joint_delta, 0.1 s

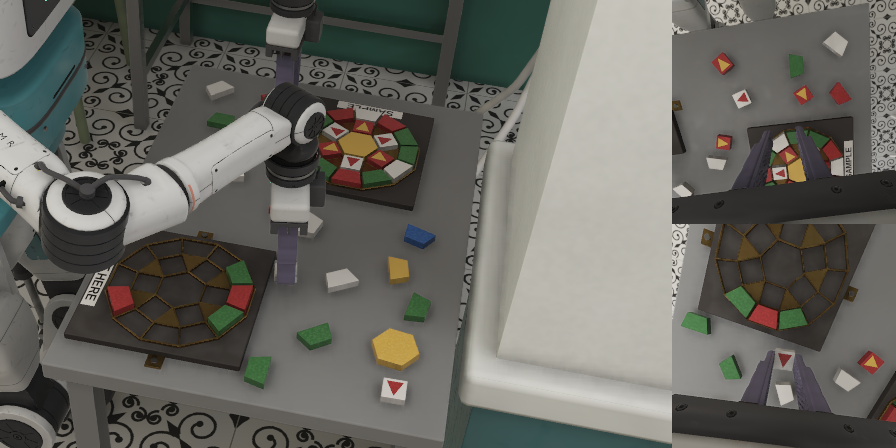R joints 78 31 -84 91 -101 89 -131, 490 -133 896, 1 1 -100, -20 98 0, 30. L joints 104 41 -108 110 97 -78 67, 424 165 950, 0 0 -100, 0 100 0, 37. Torso joints 393. Base. Camera 655 -1116 1896, -8 73 -68, 98 18 8

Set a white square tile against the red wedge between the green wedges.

R502555509587512519574490 L500500500500500500501500
